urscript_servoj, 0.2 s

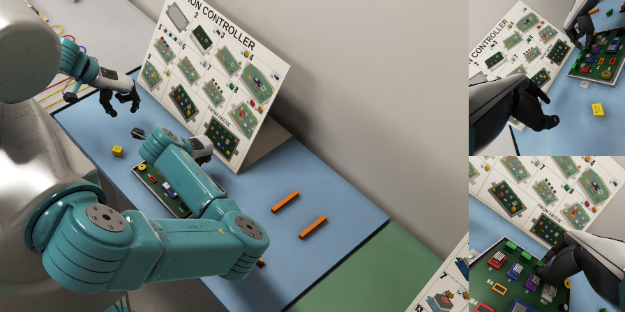R joints 53 13 -88 99 11 -82 93, 428 35 839, 2 14 -99, 100 -3 1, 1, tips 15 34 124, 16 56 126, 6 45 62. L joints 37 73 -66 129 29 -45 47, 383 258 880, 2 -1 -100, -92 40 -2, 18, tips 15 -23 124, 15 -70 125, 6 -43 74. Torso joints 350. Base. Camera -57 -648 1917, 42 47 -78, 76 -65 1
servoj([0.9322, 0.2208, -1.5286, 1.7328, 0.1846, -1.4317, 1.6276]) # right
rq_move(252) # right
set_thumb([0.015, 0.034, 0.124]) # right
set_index([0.016, 0.056, 0.126]) # right
set_middle([0.006, 0.045, 0.062]) # right
servoj([0.6488, 1.2807, -1.1513, 2.2431, 0.5136, -0.7802, 0.8262]) # left
rq_move(207) # left
set_thumb([0.015, -0.023, 0.124]) # left
set_index([0.015, -0.070, 0.125]) # left
set_middle([0.006, -0.043, 0.074]) # left
set_torso([0.350])
set_base([0.000, 0.000, 0.0000])

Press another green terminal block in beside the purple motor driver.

servoj([0.9316, 0.2207, -1.5290, 1.7310, 0.1833, -1.4295, 1.6277]) # right
rq_move(255) # right
set_thumb([0.016, 0.048, 0.120]) # right
set_index([0.018, 0.042, 0.121]) # right
rq_move(206) # left
